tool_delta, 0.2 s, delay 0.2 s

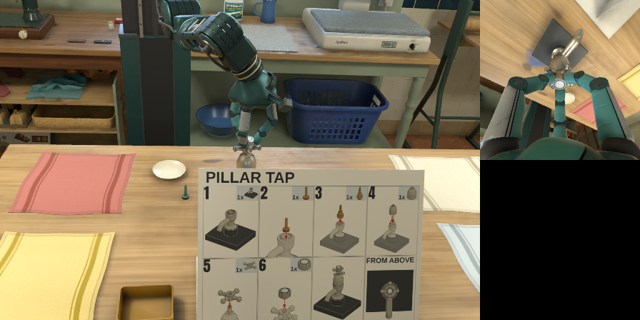R 52 500 840, 0 100 0, -98 0 -22, 19, tips 0 -18 152, 15 9 152, -16 9 152. Base. Camera 716, 4 55 83, 100 -7 0

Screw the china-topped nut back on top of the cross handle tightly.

R500500500500500595485t500514493i485491492m515491492 B500500500
